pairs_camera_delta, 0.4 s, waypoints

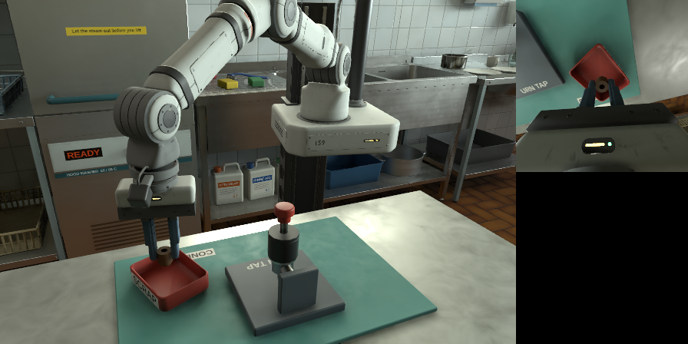R -151 126 610, 0 91 41, -99 5 -11, 23. Base. Camera 439, 1 -91 -40

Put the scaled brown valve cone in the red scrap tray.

position x=+1 y=+7 z=+3 rotation rx=-0.1 ry=+0.0 rz=+0.0 grip=-5 | base forward=+0 left=+0 turn_left=+0.0
